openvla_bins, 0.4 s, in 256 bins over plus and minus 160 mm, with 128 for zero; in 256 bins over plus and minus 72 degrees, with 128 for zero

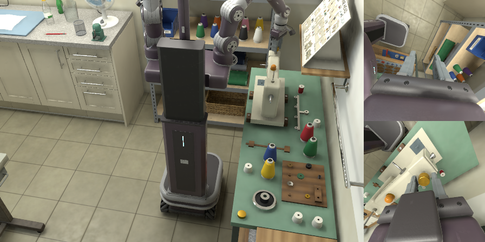R 541 -419 2078, 4 74 67, 67 -51 53, 37. L -152 -586 2137, 3 64 77, -1 -77 64, 44. Base. Camera 1418, -4 -74 -67

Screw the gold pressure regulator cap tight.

128 128 128 127 112 114 99 128 128 128 128 128 128 119 128 128 128
